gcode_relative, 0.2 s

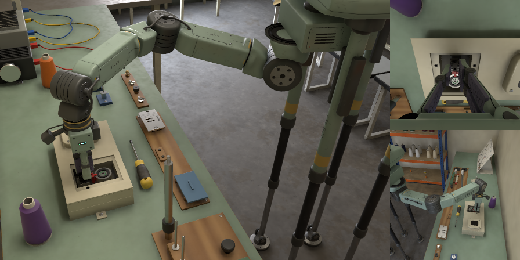R 793 204 879, 0 0 -100, 22 -98 0, 17. Base. Camera 668 1017 1626, -15 -78 -61, -99 16 4

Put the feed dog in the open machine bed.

G91 G1 X0.7 Y0.0 Z-2.5 A0.0 B-0.1 C-0.1 S10.8
